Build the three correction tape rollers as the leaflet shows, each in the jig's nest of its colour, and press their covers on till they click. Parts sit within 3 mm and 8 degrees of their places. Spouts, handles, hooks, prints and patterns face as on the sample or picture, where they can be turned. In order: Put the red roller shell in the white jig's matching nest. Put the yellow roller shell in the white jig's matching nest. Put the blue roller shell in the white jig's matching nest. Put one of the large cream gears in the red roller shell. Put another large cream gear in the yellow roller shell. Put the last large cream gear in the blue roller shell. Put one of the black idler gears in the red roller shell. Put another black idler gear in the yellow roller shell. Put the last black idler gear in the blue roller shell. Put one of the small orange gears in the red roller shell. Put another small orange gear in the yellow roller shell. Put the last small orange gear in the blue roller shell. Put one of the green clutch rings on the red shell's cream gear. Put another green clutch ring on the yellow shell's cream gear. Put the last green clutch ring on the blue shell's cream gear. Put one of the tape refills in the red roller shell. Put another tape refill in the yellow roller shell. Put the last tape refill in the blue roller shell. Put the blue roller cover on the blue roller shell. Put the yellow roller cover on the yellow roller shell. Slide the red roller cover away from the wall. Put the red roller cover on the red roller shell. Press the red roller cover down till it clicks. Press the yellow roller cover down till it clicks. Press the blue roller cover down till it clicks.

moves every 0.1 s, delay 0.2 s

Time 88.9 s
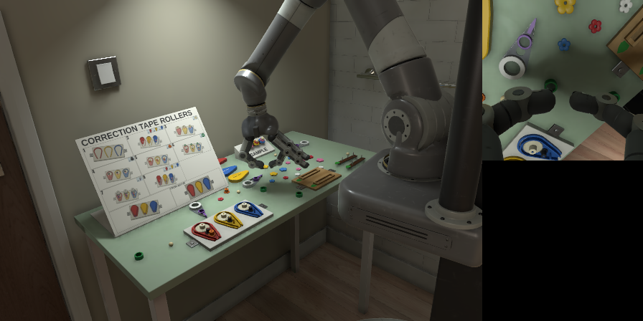C523 R513621529511599496596488475014t500480658i530622659m500517660r470622659e561483490

R518500552500514499500e504515523
R518500553501514500500e504516523
R518500553501514500500e503518523
R516500553500514499500e502522524
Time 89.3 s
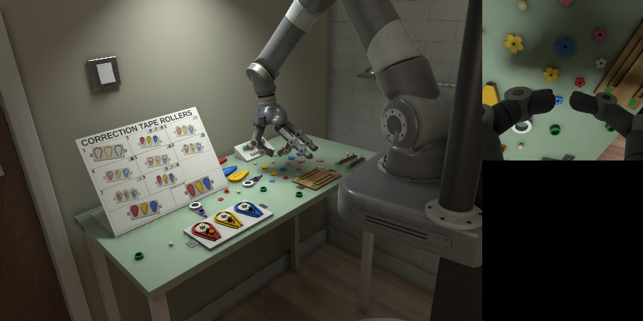C523 R522621552511599494588487454014t500480658i530624657m500517660r470622659e563490500

R515500554500514499500e501525525
R513501554501514500500e500527525
R509501554501514500500e498532526
R504503553500514500500e495539527
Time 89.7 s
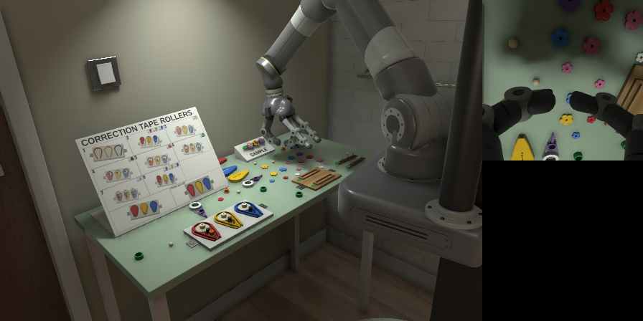C523 R529621576510599491576486437014t500480658i530625657m500517660r470622659e564501511

R500512549500513500500e492545527
R497521540501512500500e492547524
R497524524501508500500
R498522510501505500500
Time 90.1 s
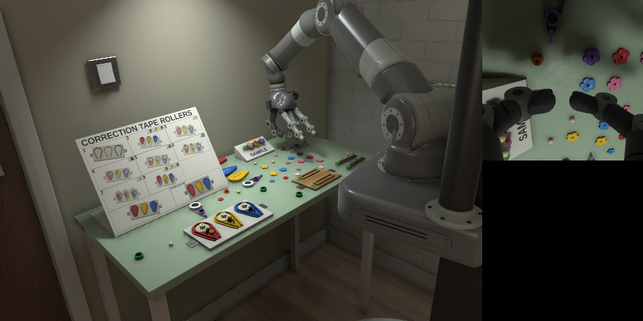C523 R531623596508599488563485424014t500480658i530625657m500517660r470622659e562516521

R499513503
hold
hold
hold
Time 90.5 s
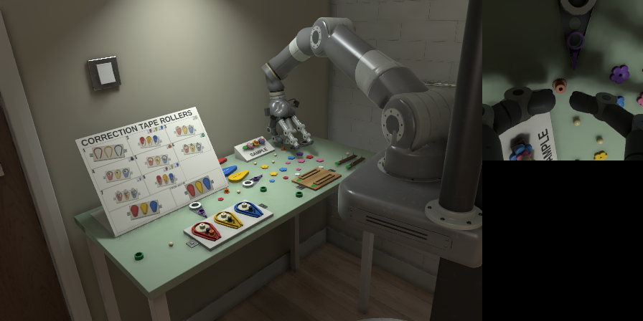C523 R531632602508599488556486418014t500480658i530625657m500517660r470622659e560527526

R500503499
R500507499
R500508500
R500507500
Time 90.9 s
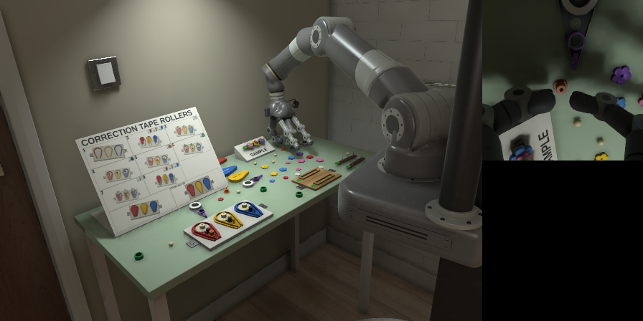C523 R531633602508599488556486418014t500480658i530625657m500517660r470622659e560527526

R500506500
R500504500
hold
hold
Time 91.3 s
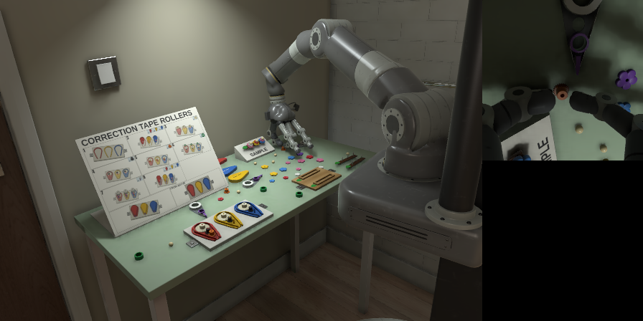C523 R531636602508599488556486418014t500480658i530625657m500517660r470622659e560529526

hold
Rt500505500m500495500r500502498
hold
Rt500505500m500495500
Rt500504500m500495500r500503497
Rt500499500m500499500
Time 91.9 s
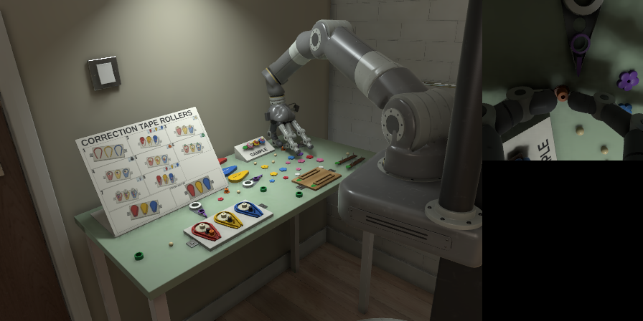C523 R531636602508599488556486418007t500484658i530625657m500514660r470621660e560529526

Rt500501498i500496503m500496497r500501499
Ri500493506r500498502
Rt500503499i500493506m500495498r500496503
R500497499t500503499i500492506r500496503
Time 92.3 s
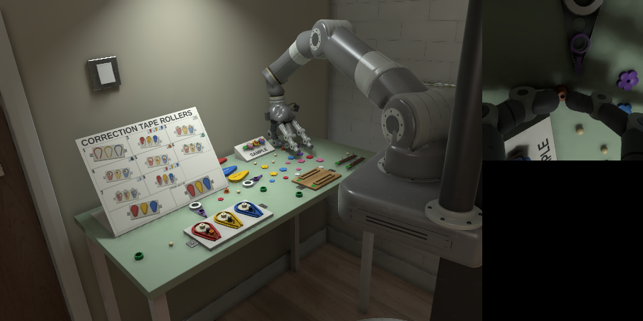C523 R531636602508599488556486418005t500484658i530622659m500513660r470620661e560529526

R500491499i500492506r500496503
R500480499500498500500i500492506r500495504
R500468499500494500500i500492505r500495504
R499457496501491500500
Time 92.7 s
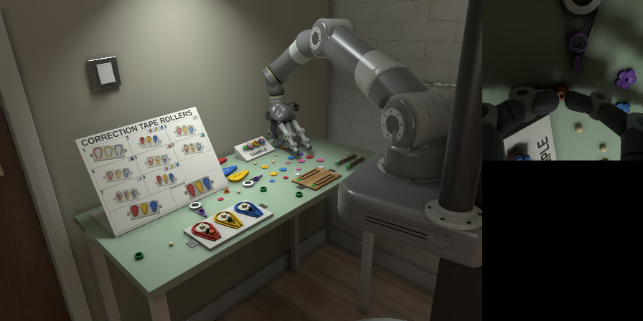C523 R531634602508599488556486418005t500484658i530613666m500512660r470616665e560526525

R497449492501489500500i500496502r500500499
R494452483500488500500e505465482
R491465470499488500500e506463478
R487479458499488500500e504461473
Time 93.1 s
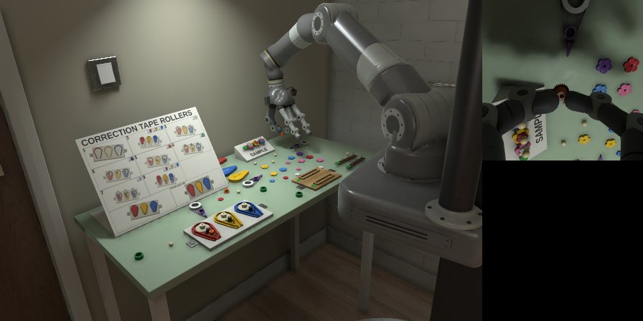C523 R530614600509599491567488427005t500484658i530606670m500512660r470611668e561512519

R484491450500488500500e502464471
R482498447500488500500e501468471
R483500446500488500500e500472472
R483499447499488500500e500475473
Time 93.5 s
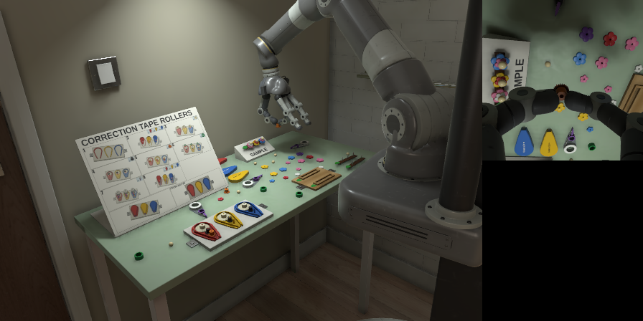C523 R524607581510599493580488441005t500484658i530606670m500512660r470608670e563496506

R483500446499488500500e500479474
R483500447499488500500e499481475
R483500447500488500500e499483475
R483499447500488501500
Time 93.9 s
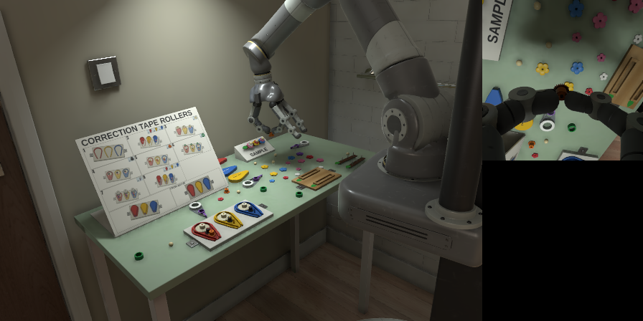C523 R516607557511599495590488457005t500484658i530606670m500512660r470608670e562486494

R483500447499488501500
R483500447499488500500
R483500447499489500500
R483499447500489500500
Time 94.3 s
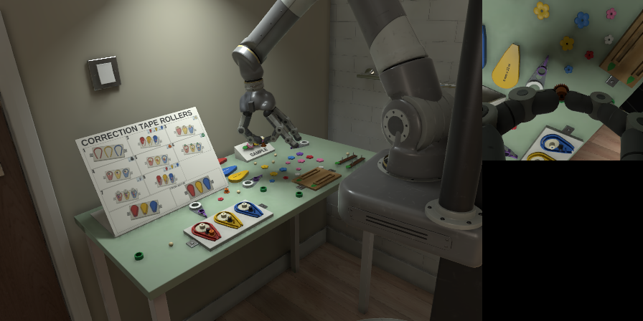C523 R508607534510599498596489474005t500484658i530606670m500512660r470608670e561479483

R483499447500488500500e499492482
R483500447499488500500
R484501448499488501500
R484500447499488501500
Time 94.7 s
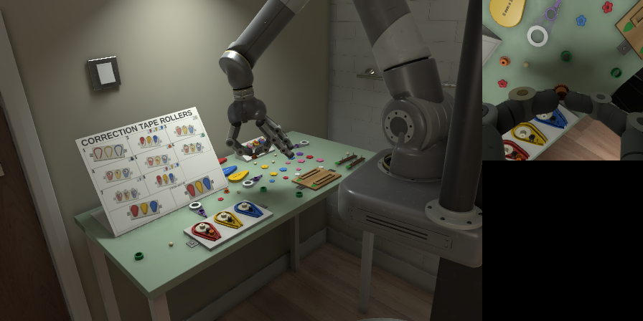C523 R500607510511599500599489492005t500484658i530606670m500512660r470608670e560475474

R483499446499488501500
R482500447499488501500
R483502448500488500500
R486512454500488500500e486504498
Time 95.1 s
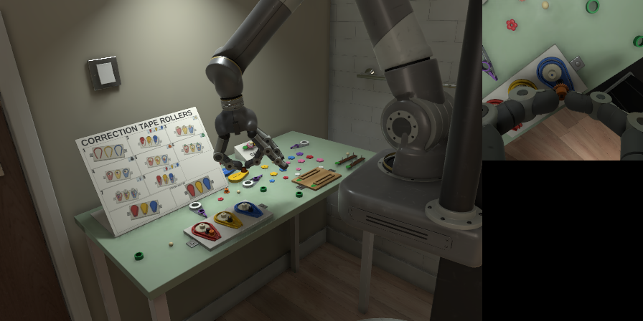C523 R492607487509600501599491510005t500484658i530606670m500512660r470608670e558474466

R490531466499488500500
R493541480499489501500
R496539490499491501500
R499530496499494501500
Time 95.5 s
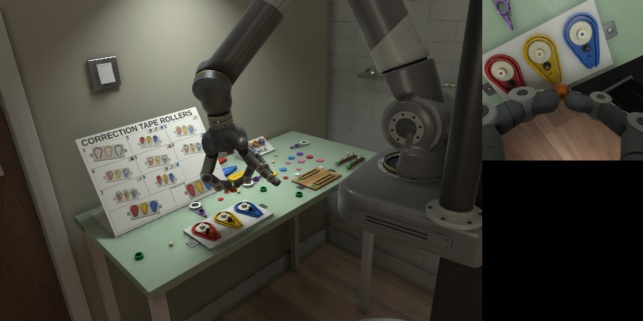C523 R486616470509600503595490528005t500484658i530606670m500512660r470608670e548478468

R501522499500497501500
R501513500500499501500
R500505500
R500501501500500500500
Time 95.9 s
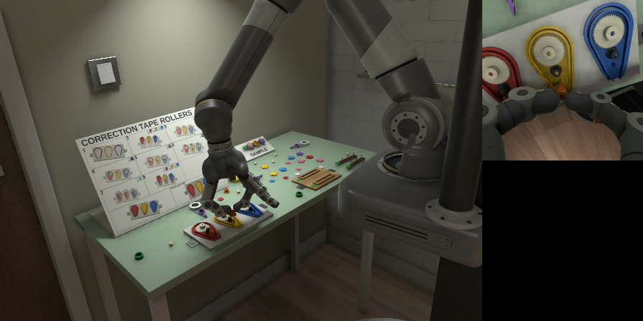C523 R485628468508600503593491536005t500484658i530606670m500512660r470608670e542482471

hold
hold
R501500500
R501501500
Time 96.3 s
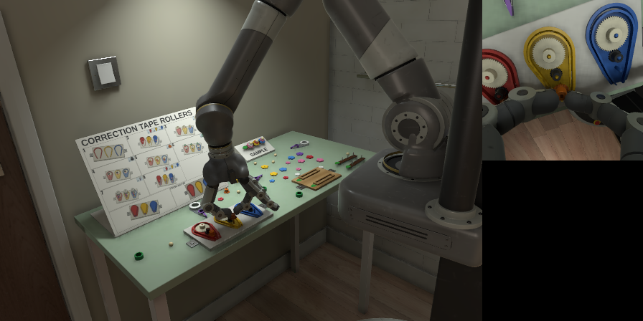C523 R485629468508600503593491536005t500484658i530606670m500512660r470608670e541482471

R500503500
R500505500
R500506500
R500507500
R500507500
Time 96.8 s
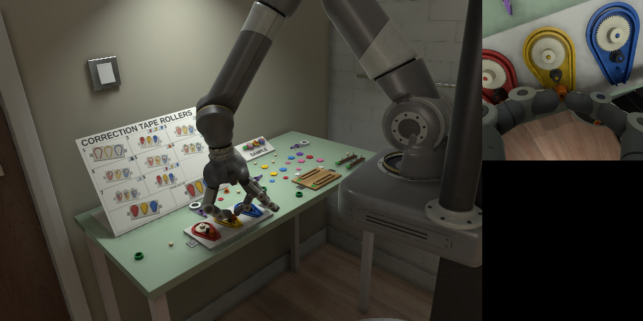C523 R485630468508600503593491536005t500484658i530606670m500512660r470608670e540483471

R500506500
hold
hold
hold
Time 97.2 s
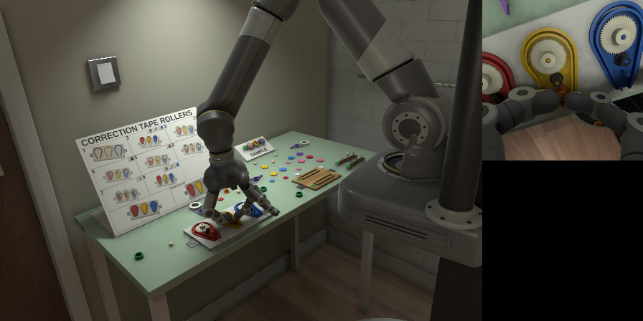C523 R485633468508600503593491536005t500484658i530606670m500512660r470608670e538485472

Rm500497498r500505497
R500499500t500501500m500499500r500502499
Rt500499500m500501500r500499500
R500497501t500497500m500502500r500498501
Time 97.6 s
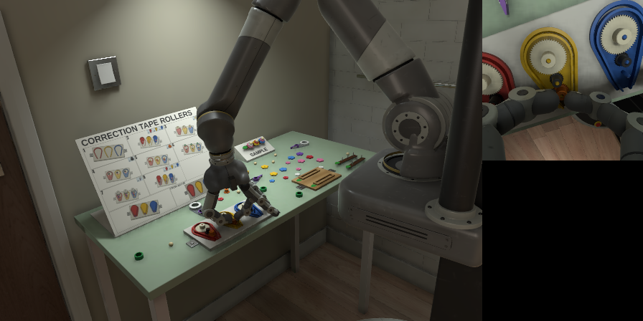C523 R485633468508600503593491536004t500484658i530606670m500512660r470609669e538485472

R500492502t500496500m500504500r500499501
R500487506i500508495m500505500r500507496
R498486519502499501500i500512492r500512491e511495504
R497488533504498502500i500514490r500512490
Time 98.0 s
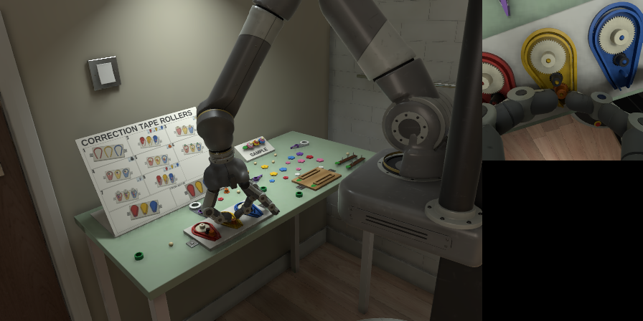C523 R485630468508600503593491536009t500482658i530606670m500514660r470609670e541483471

R509493538504497502500i500511492r500509492
R520497538504497502500i500507494r500509492
R514499543505497502500i500504497r500508493
R500500548506497502500i500501499
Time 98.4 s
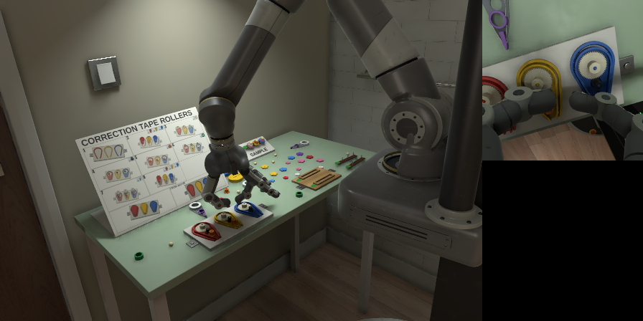C523 R488626482505599508592492539013t500480658i530622659m500517660r470616664e547480473

R487501550506497502500i500504496r500503497e497508515
R479501549505497502500i500502498r500503497
R477504546505498502500i500503497
R478508540505498502500r500503497
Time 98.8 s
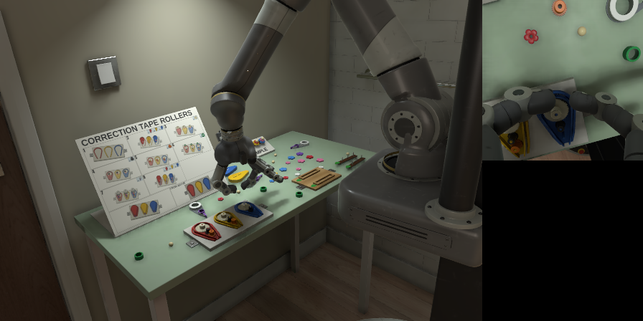C523 R487626503502599516590491543014t500480658i530623659m500517660r470619662e547483479

R484513527504498502500
R491515516r500503497
R495510507r500504497
R499503502501500501500
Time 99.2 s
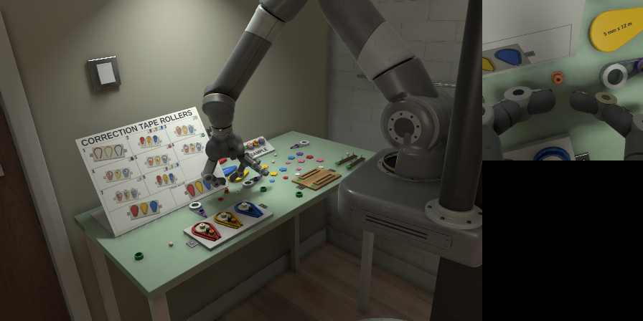C523 R479631519499598521589491545014t500480658i530622659m500517660r470617664e541489484

hold
Rr500505496
R499501499r500505496
R499504498r500504496
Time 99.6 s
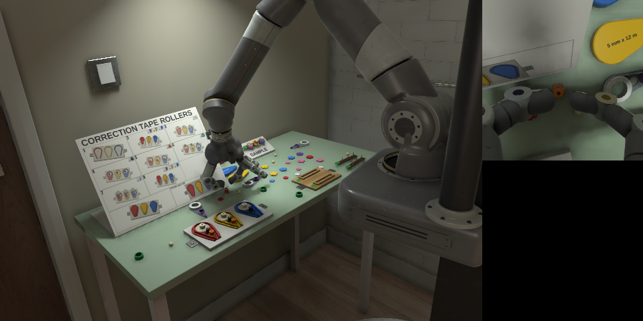C523 R478632520498597522589491545014t500480658i530622659m500517660r470620661e541490484

R499507498
R500508498r500503497
R500507499r500503497
R500505500
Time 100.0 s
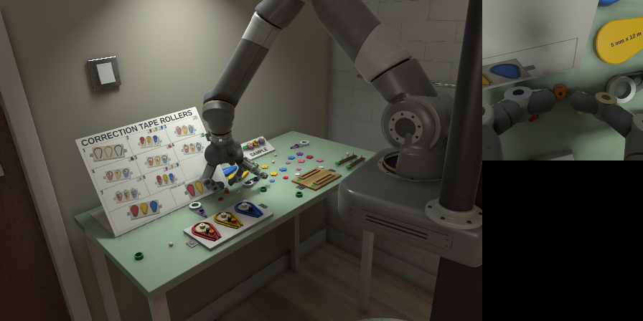C523 R478634519498597522589491545014t500480658i530622659m500517660r470622660e539490485

R500503501
hold
Rr500503497
hold
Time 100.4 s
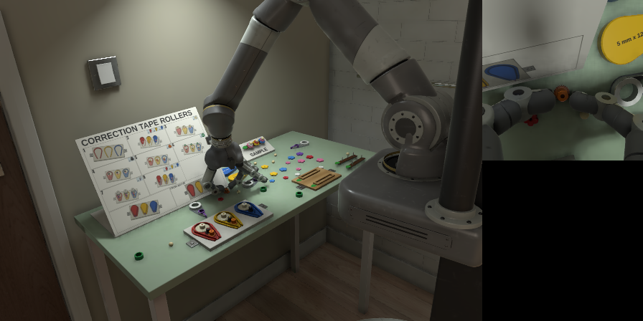C523 R478636519498597522589491545014t500480658i530622659m500517660r470621661e538492485

hold
Rt500505500i500502498m500494500r500505496
hold
Rt500505500
Rt500504500m500494500
Rt500500499m500498499
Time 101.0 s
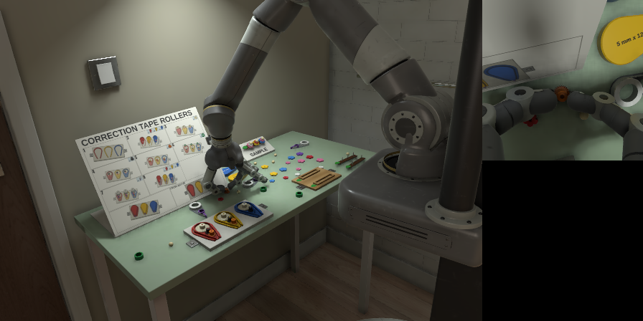C523 R478636519498597522589491545006t500484658i530622660m500513661r470622660e538492485

R500501500t500501498i500500499m500495497r500499501
Ri500497502r500496503
Rt500503498i500496503m500495497r500494505
R501497500i500498502r500494505
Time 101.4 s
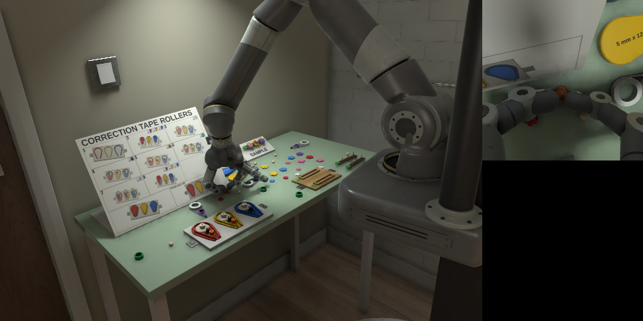C523 R478636519498597522589491545005t500483658i530619662m500512661r470622659e538492485

R501492500m500495498r500493505
R500482498i500501499r500496503e511491497
R500472494e516486493
R504474482500498500500r500497502e517482487
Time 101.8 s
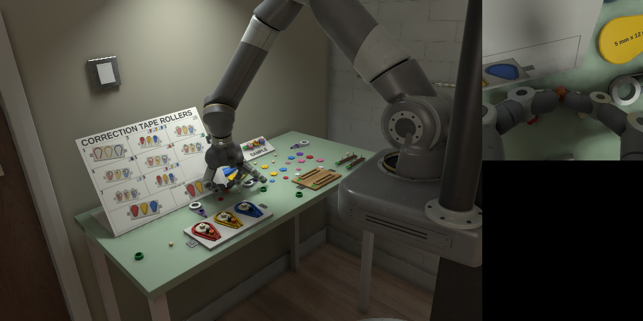C523 R478634519498597522589491545005t500483658i530615666m500512660r470614666e540490484

R511486466499494501500i500497502
R519496457499490502500
R526499455499486502500i500496503r500497502
R530500456498486502500
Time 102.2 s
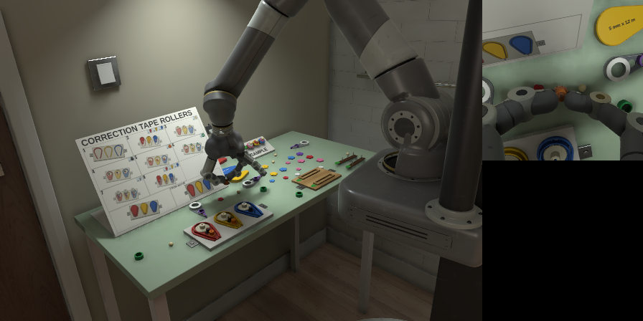C523 R481625509495598522586493550005t500483658i530613667m500512661r470611668e547481476

R530501458498489501500
R527502463498492501500
R522503469i500501499
R516506478e502497492
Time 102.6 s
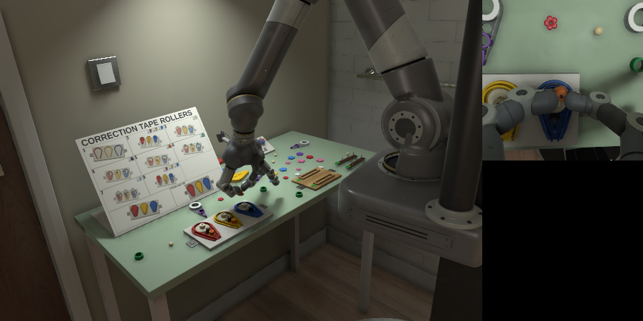C523 R493625489489598519575496566005t500483658i530610669m500512661r470609669e555474466

R510508486e497501498
R506507492i500498501r500499500
hold
R501501499i500497502r500499501
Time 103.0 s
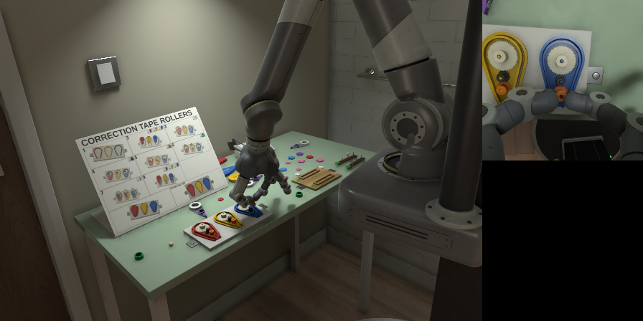C523 R499628480488598518574497567005t500483658i530611668m500512661r470609669e555473463

Ri500497502r500498501
hold
R500501501r500499500
R499503502r500499500
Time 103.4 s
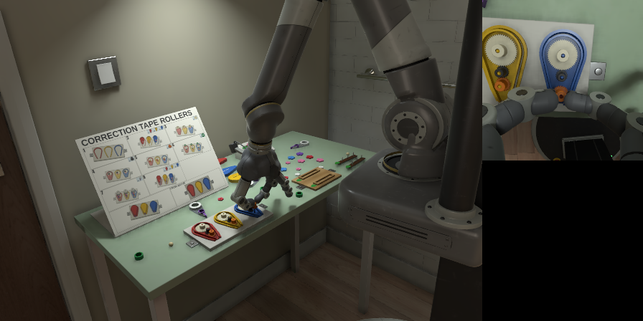C523 R500628480488598518574497567005t500483658i530607670m500512661r470607671e555474463

R499504501
R500504500
R500505500
R500507500
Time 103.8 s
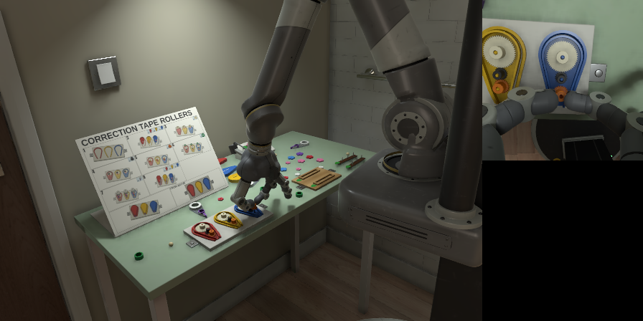C523 R499630480488598517574497567005t500483658i530606671m500512661r470605671e553474463

R500507500e491503496
R500506500e491503494
R500504500
hold
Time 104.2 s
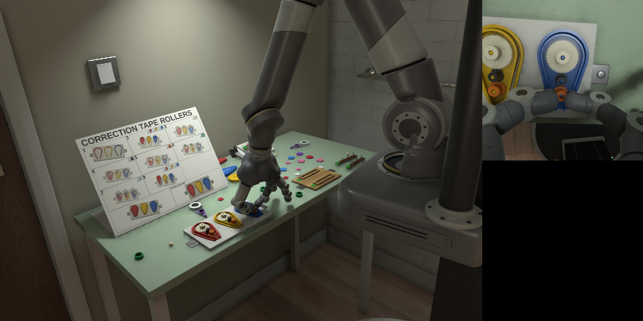C523 R500632480488598517574497567005t500483658i530606671m500512661r470605671e549476462

hold
hold
hold
hold
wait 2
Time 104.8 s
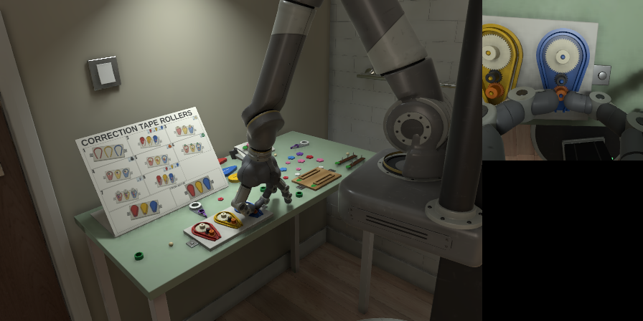C523 R500633480488598518574497567004t500484658i530606671m500511660r470605671e549476462

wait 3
Rt500502499m500498499
R500500500t500501500m500499500e499500496
R500499500t500498500m500501500e499499494
R500497500t500497500m500503500e501499496
R500492501t500495500m500505500
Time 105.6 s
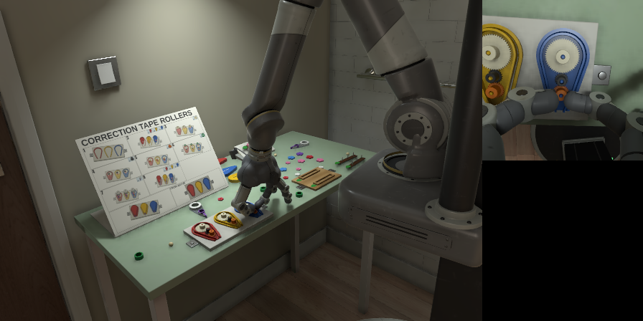C523 R500633480488598518574497567005t500484658i530606671m500511660r470605671e549476461

R500486503500501499500t500493500i500509494m500510500r500510494
R502477512500504497500t500495500i500513490m500508500r500515490e521492501
R503472523498506495500i500513490r500515489e523492503
R506480536497508493500i500510492r500511492e513499513
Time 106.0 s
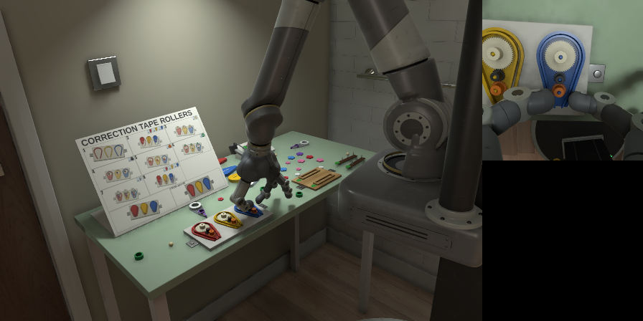C523 R500627483490598518576495565019t500477658i530613667m500520660r470612666e555473460

R508493548497509492500i500507494r500507495
R509500555496509492500
R509502554496509493500i500503498r500501499
R508511547497509494500
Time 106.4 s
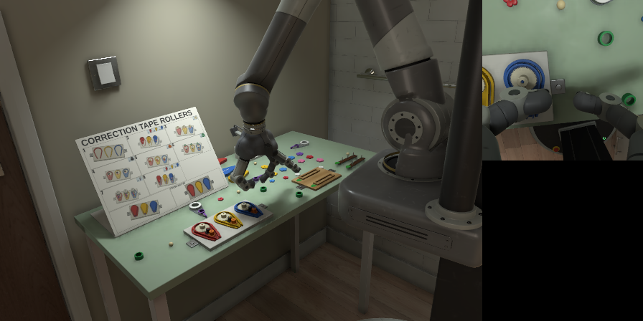C523 R504621502503599513583490555022t500476658i530623658m500522660r470624658e557475469

R506521537498508494500
R504525522498506495500
R502522509
R500513502501501499500
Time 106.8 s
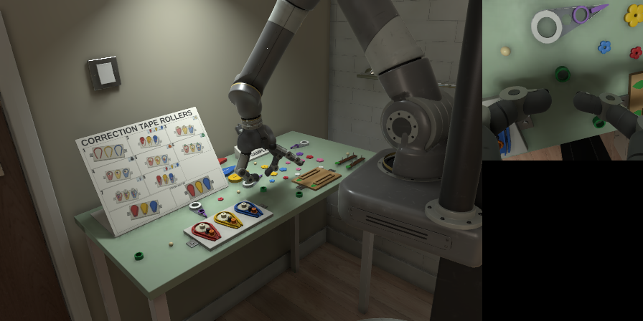C523 R507629518513599507588485545022t500476658i530625657m500522660r470624657e551483482

hold
hold
hold
R500505500
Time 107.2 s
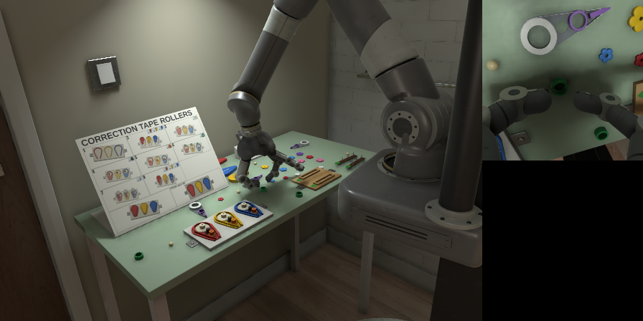C523 R507632518514599507588484544022t500476658i530625657m500522660r470624657e549485484

R500510500e497506508
R500511500e497506508
R500508500e497504504
R500505499e497503502
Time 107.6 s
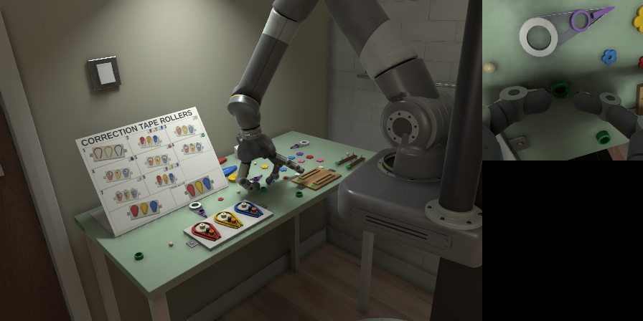C523 R507636519514599507588484545022t500476658i530625657m500522660r470624657e548487486

R500503500e498502501
Re499501500
hold
R500500500
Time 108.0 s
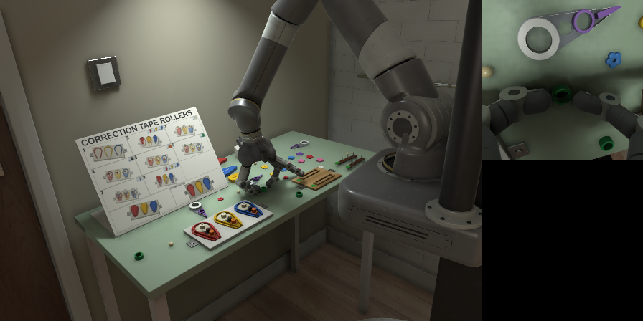C523 R507637519514599507588484545022t500476658i530625657m500522660r470624657e547488486

hold
Rt500504500m500495500
Rt500505500
Rt500505500m500495500
Rt500504500m500495500
Rt500499499m500497498
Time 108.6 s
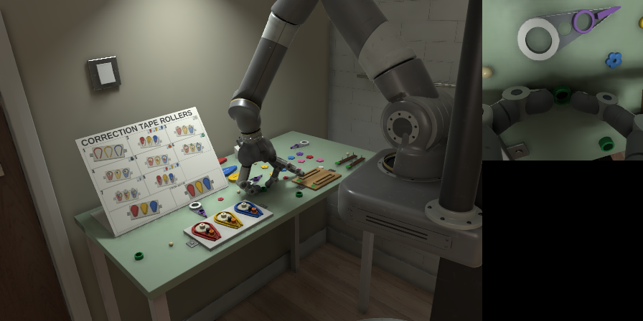C523 R507637519514599507588484545015t500480658i530625657m500518661r470624657e547488486

Rt500500498i500496503m500495497r500495504
Ri500493506m500496497r500493506
Rt500503499i500493506m500496499r500493506
R500499500i500492506r500492506
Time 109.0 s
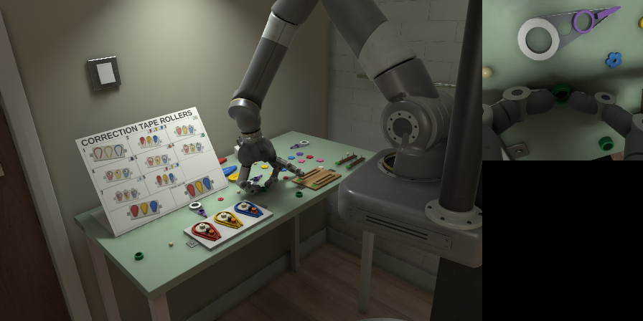C523 R507637519514599507588484545014t500479657i530621660m500516660r470621660e547488486

R500494499i500493506r500492506
R499487498500499500500i500494504m500496498
R496479494499492501500i500495504r500494504
R491474487499484501500i500497502
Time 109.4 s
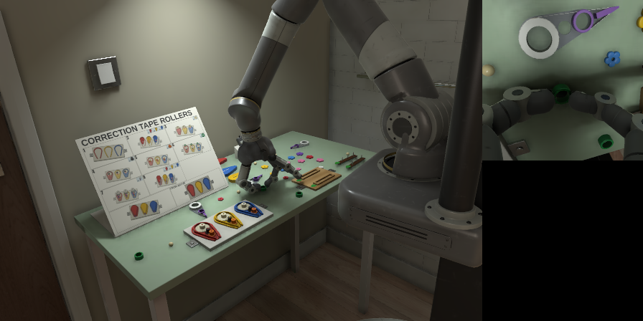C523 R507635518514599508588484545014t500480658i530613667m500517661r470612667e548486485

R481480474499478501500
R472490462498474502500i500501499r500497501
R467497457498472502500i500500499r500497501
R468499457498472501500i500499501r500498501e491502495
